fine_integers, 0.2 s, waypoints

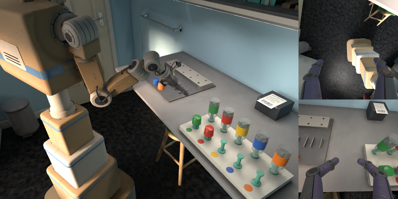R 346 -505 136, 55 -30 -78, -44 -90 4, 47, tips 0 -32 146, 0 32 147. L 272 215 200, 0 0 -100, 0 -100 0, 126, tips 0 75 146, 0 -74 147. Base. Camera -397 -902 671, 64 51 -57, 60 -80 -4
34638,-50543,13559,27286,-6143,9557,4702,0,-3197,14562,0,3166,14665,27174,21504,19990,31409,6,-43,12610,0,7456,14602,0,-7401,14657,0,0,0

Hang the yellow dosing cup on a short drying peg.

37735,-45549,13615,28059,-4608,9738,4710,0,-3261,14559,0,3213,14661,27170,21501,20005,31405,6,-53,12610,0,7456,14602,0,-7401,14657,-30,-11,-1
